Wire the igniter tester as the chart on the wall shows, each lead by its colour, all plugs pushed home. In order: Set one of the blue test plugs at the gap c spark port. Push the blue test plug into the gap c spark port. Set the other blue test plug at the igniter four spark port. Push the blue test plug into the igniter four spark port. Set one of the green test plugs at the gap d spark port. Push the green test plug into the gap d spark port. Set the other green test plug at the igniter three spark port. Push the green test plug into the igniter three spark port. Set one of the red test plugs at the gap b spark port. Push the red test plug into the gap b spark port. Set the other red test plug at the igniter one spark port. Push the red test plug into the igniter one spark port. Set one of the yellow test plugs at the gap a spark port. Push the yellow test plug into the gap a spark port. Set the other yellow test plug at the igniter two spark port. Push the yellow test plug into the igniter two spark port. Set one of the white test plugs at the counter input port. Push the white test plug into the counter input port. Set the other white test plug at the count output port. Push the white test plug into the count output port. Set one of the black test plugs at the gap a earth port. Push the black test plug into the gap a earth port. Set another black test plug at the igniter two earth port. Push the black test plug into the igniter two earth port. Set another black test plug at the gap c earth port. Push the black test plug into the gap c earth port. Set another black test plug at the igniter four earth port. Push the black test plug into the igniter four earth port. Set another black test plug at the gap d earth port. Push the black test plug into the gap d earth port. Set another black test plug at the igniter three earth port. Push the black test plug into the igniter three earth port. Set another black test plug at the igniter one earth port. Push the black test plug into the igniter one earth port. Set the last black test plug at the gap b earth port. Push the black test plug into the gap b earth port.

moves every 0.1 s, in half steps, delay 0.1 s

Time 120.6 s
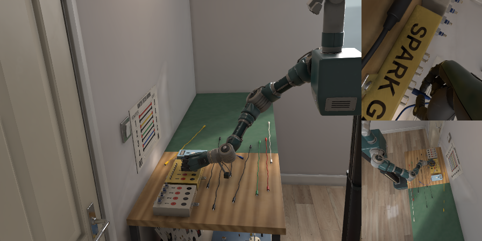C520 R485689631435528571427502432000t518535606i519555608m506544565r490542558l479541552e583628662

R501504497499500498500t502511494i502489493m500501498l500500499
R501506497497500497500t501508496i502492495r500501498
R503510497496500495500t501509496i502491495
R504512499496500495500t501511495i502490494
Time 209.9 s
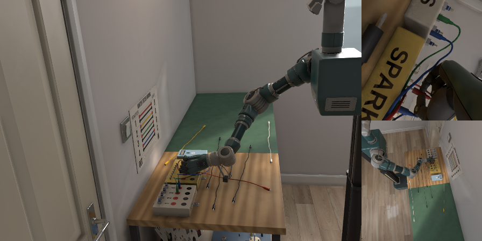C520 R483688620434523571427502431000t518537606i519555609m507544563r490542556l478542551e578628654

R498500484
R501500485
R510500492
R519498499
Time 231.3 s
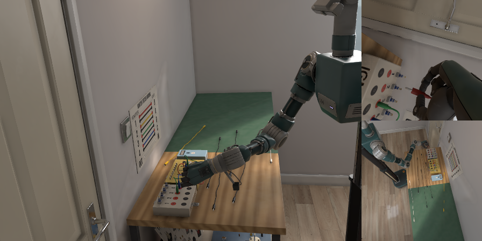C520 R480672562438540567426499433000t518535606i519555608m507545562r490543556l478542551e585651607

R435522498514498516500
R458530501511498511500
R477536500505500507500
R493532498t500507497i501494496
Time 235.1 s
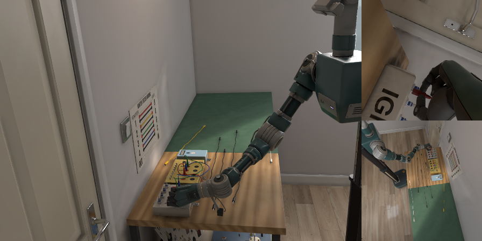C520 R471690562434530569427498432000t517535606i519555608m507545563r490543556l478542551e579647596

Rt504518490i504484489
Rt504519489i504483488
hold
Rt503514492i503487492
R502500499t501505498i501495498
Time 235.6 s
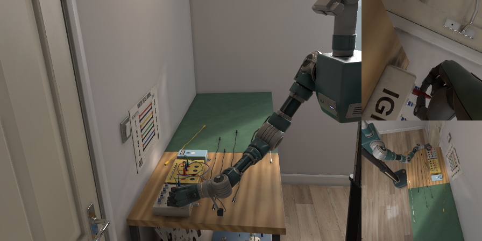C520 R471690562434531569427498432000t517536606i519555608m507545563r490543556l478542551e579647596

R502496499t500499500i500501500
R503494501t500498500
R503494501t500498500i500502500
R503488501499500498500t500498500i500502499
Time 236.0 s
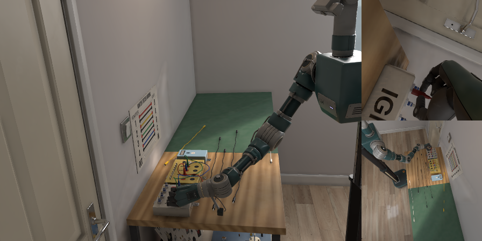C520 R471690562434531569427498432002t518533606i519557608m507545563r490543556l478542551e580648597

R502482499497500497500t500497500i500503500
R502480499494500496500t500498500
R502482499494500496500t500501500i499503500m500499504r500498503l501498502
R502488499m500499506r500497504l500499503
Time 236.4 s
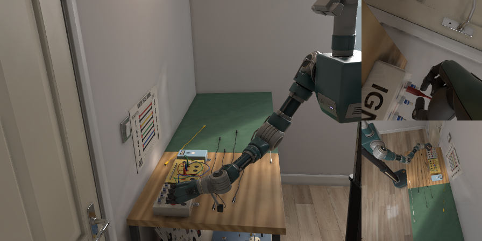C520 R471686562435535568427498432005t517532606i518560608m507544565r490542558l478541552e580648599

Rm500500506r500498506l501498506
Rm499500506
Rt500503500i500497500m499499506r500500506l501499505
Rt500505500i501495500
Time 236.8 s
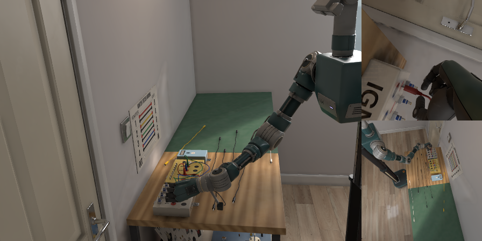C520 R471686562436536568427498432004t518533606i518561608m506544572r490540563l479539558e580648599

Rt500504500
Ri501495500
Rt500501500i500495500
Rt500501500i500495500
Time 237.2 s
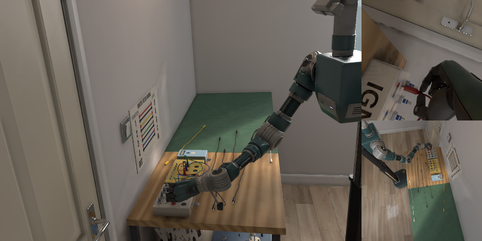C520 R471686562435535568427498432000t517537607i519555609m506543574r490540566l479539559e580648599

Rt500500498i500497498
Rt501510494i502489493m500500498r500500497l500500498
Rt503517489i504484488m500500497
Rt502518489i503483488r500500497l501500497
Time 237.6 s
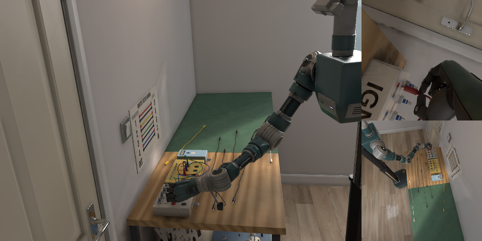C520 R471686562435535568427498432000t518538606i520553608m506543572r490540564l479539558e580648599

Rt502516491i502484489m501500497r500500497l501501497
Rt502511494i502488493m501500497r500500497
Rt501508496i501491495m500500497r500500497l500500498
Rm500500497r500500497l500500498
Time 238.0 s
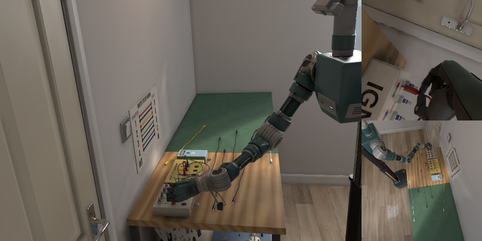C520 R471686562435535568427498432000t518538606i521553609m507543569r490540561l479540555e580648599

Rt501510495i500490493m500500497l500500498
Rt501512494i496489492m500500497r500501497l500501498
Rt502513493i497487490m500500497l500501498
Rt503515491i501484488m500501498
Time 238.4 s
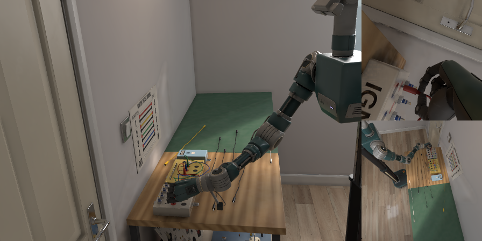C520 R471686562435535568427498432000t516539606i520553609m506543565r491541557l479540552e580648599

R504506499t503511494i502488492m500501498r499501499l500501499
R504512499t503508496i502491494r499501499l500501499
R506516498t503509496i502490494m500501499
R504520500t504511494i503488492r500502499
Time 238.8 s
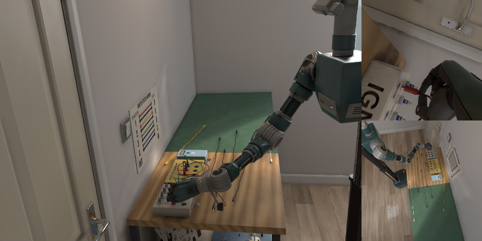C520 R471687562435535568427497432000t514538606i519553608m507545563r490542556l478542551e580648599

R505524502t504513493i503487491
R505528502t505515492i503485490
R505528502t506516490i504484488
R505528502t506518489i504482486
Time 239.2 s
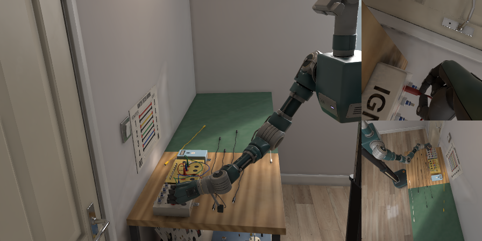C520 R471688562435535567427497432000t513539605i519553608m507545563r490543556l478542551e580648598

R506530504i504482487
hold
hold
R508522504t506515491i503485489m500500501r500500501l500500501
R506514504t505506497i501495495m500500502r500499502l501499503
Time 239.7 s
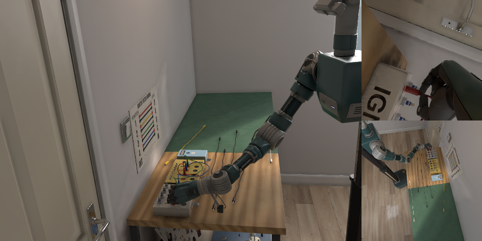C520 R471688562435535567427496431000t513539605i519553608m507545563r490543556l478542551e580648598

R506508504t504495501i499507499m500499506r500498505l501498507
R507502502t504490503i498511500m500499510r500497508l500498505
R511492496t504489503i499512500l500499503
R515474488t501493500i499507500r500499505l500500502
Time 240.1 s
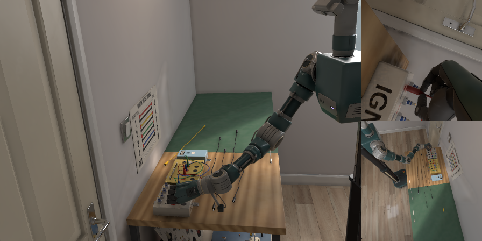C520 R471689562436536568427498432008t517531607i518563608m507544572r490540564l478539557e581649599

R523460481t500498499i500502500m500500502
R525450476t499501499l500500502e502502506
R527436471i500499500
R530428467
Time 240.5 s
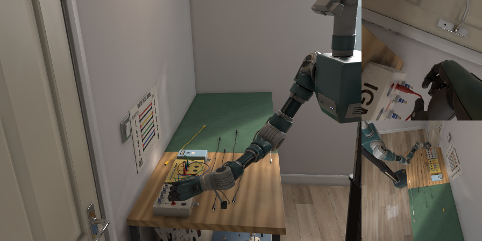C520 R476681559435535568427498432010t517529606i518565608m507543574r490540566l478540559e582650600

R534422466
R534426466
R521452477
R507482491
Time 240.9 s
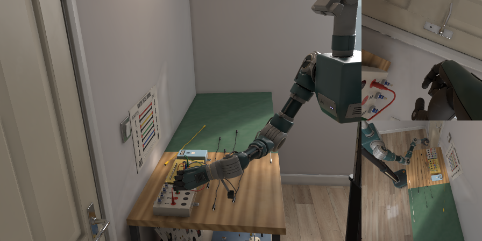C520 R482665552435536567427498431010t517529606i518565608m507543574r490540566l478539559e584650599

hold
hold
hold
R504498499
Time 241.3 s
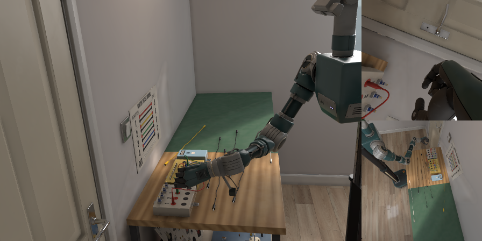C520 R482665552436536568427498432010t517529606i518565608m507543574r490540566l478539559e583650599

B499498500
B497494501
B495488503
B492482505
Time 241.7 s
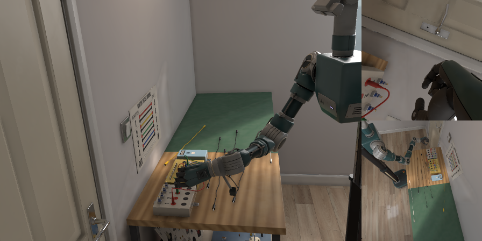C520 R483665554435535567427498431010t517529606i518565608m507543574r490540566l478539559e584650601

B488475507
B485469509
B483463511
B481459512
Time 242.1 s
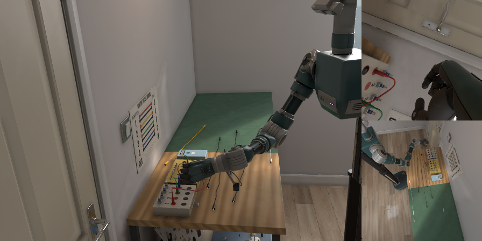C520 R489665563433535566429498429010t517529606i518565608m507543574r490540566l478539559e588650612

B479454513
B477450514
B475446515
B473444516
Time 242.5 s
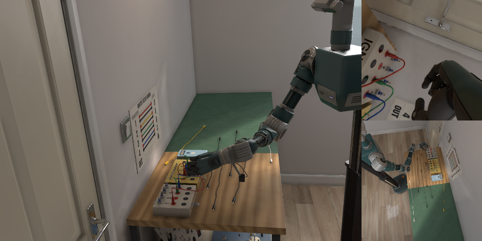C520 R495665577431535563432498427010t517529606i518565608m507543574r490540566l478539559e593650631

B473441517
B472439517
B472438518
B471438518
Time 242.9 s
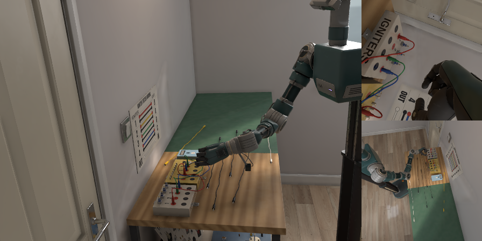C520 R505665598428536559436498423010t517529606i518565608m507543574r490540566l478539559e599650654

B472438518
B472439517
B472441517
B473443516
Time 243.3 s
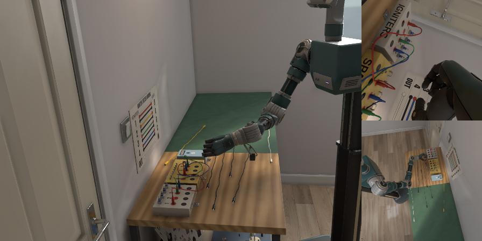C520 R512665615425536556440498420010t517529606i518565608m507543574r490540566l478539559e604650678

B475445516
B477449515
B478453514
B480458512
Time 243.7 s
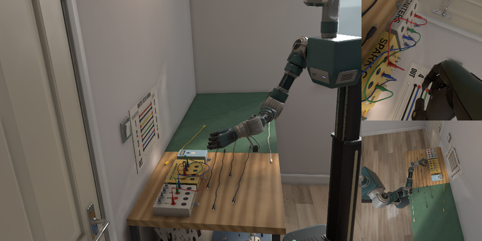C520 R518665633422536552444498417010t517529606i518565608m507543574r490540566l478539559e607650698

B483463510
B485468509
B488474507
B490480506
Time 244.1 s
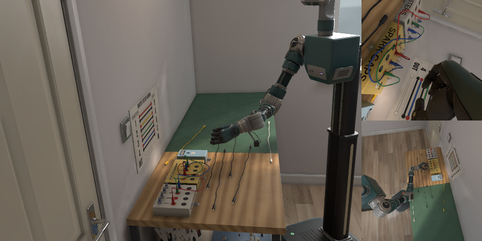C520 R521665642421536550445498416010t517529606i518565608m507543574r490540566l478539559e609650711

B494487504
B496493502
hold
hold
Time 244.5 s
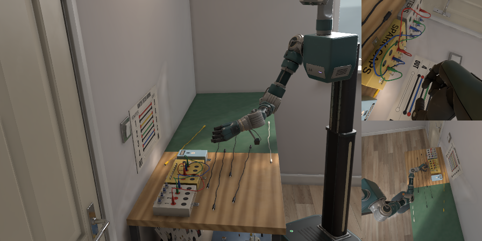C520 R522665645421535550446498416010t517529606i518565608m507543574r490540566l478539559e609650715

hold
hold
hold
R501498521499504498500
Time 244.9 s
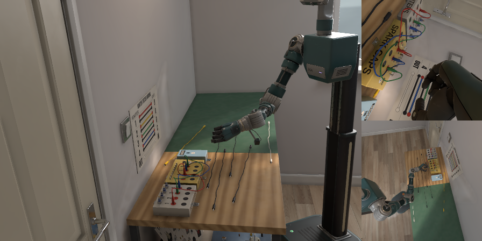C520 R522665645421536550446498416010t517529606i518565608m507543574r490540566l478539559e609650715

R501498542499506496500
R498500569498512494500
R496502587496516495500
R495502600495520493500
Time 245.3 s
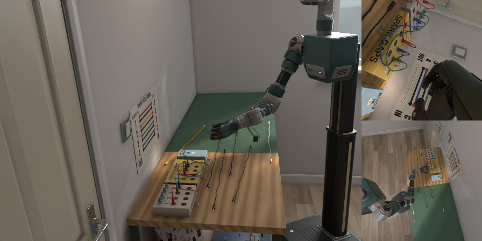C520 R522665658426539555440498420010t517529606i518565608m507543574r490540566l478539559e611652723

R495502606497524491500
R495502606494526489500
R495504606492526490500e506502549
R495504606490528491500
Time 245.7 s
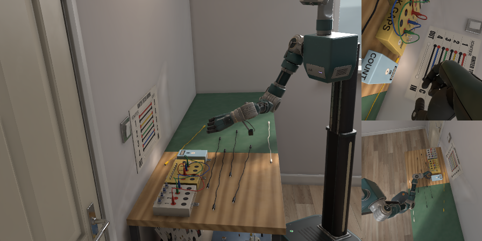C520 R521666681439547564427499432010t517529606i518565608m507543574r490540566l478539559e613654734

R496504608490530491500
R496506608490532491500
R496504608489532493500
R495506606489532493500
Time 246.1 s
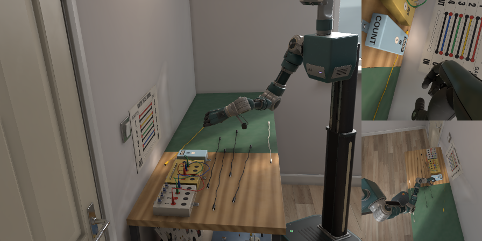C520 R520668707460557572412499452010t517529606i518565608m507543574r490540566l478539559e616654742

R496508608487532494500
R495510606486532492500
R496510608485532495500e503494537
R496512608486532497500e503492537
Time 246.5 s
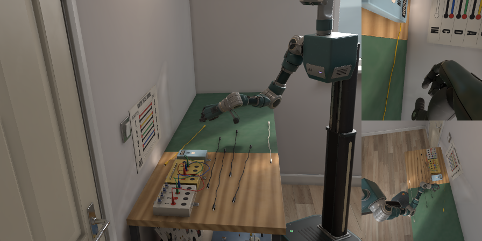C520 R520671730479566572404499473010t517529606i518565608m507543574r490540566l478539559e617654750

R496514610486532497500
R496516608486532497500
R495518606487530499500
R495520606487528499500
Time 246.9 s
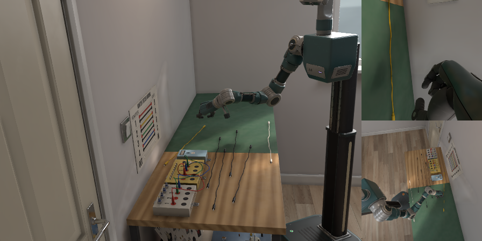C520 R519675753496573568400499495010t517529606i518565608m507543574r490540566l478539559e619652756

R496522608487528500500
R495526606487526500500
R497530606490526502500
R497532599490522502500
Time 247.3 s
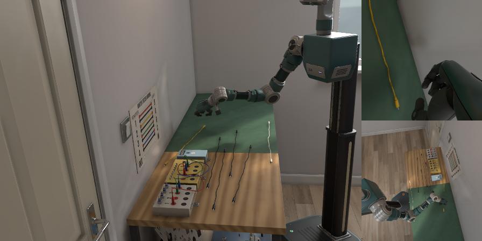C520 R518680772507579561401500512010t517529606i518565608m507543574r490540566l478539559e619651761

R498532591492518501500
R499528573494514502500
R500522551496510501500
R502512527
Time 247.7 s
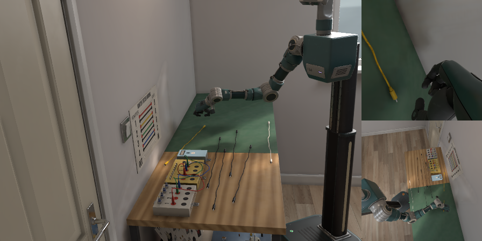C520 R518687789513582556403500523010t517529606i518565608m507543574r490540566l478539559e619649765

hold
hold
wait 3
R502498495
hold
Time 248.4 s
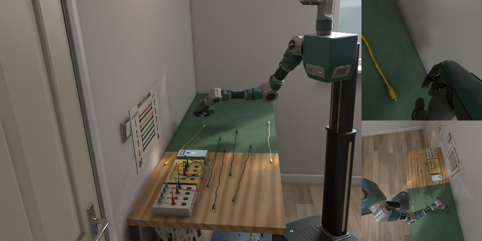C520 R518687789513582556403500523010t517529606i518565608m507543574r490540566l478539559e618649765

hold
hold
R504516500
R508536504500502500500
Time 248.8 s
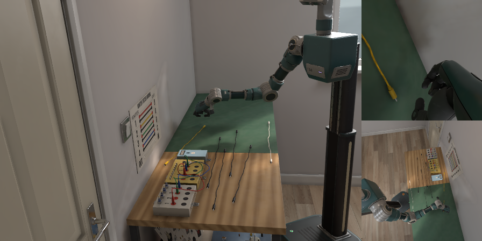C520 R518687789513582556403500523010t517529606i518565608m507543574r490540566l478539559e618649765

R508550505
R506550504501502502500
R505546502
R505540502
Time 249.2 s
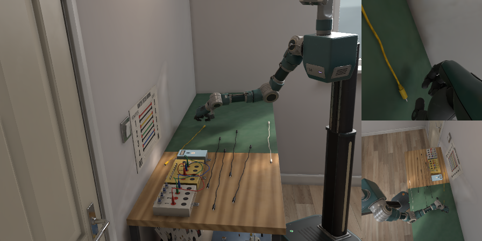C520 R519698790514582556403499525010t517529606i518565608m507543574r490540566l478539559e619650762

R504532500
R504526500
R502520499
R502514499
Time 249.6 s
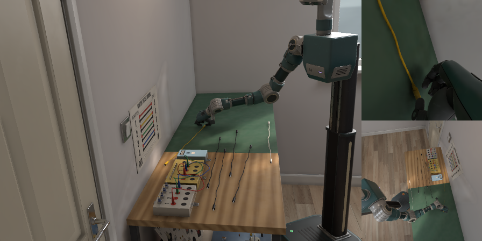C520 R519705790514582556403499525010t517529606i518565608m507543574r490540566l478539559e619650761

hold
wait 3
R504500499
Rt500504500i500495500
R504502499
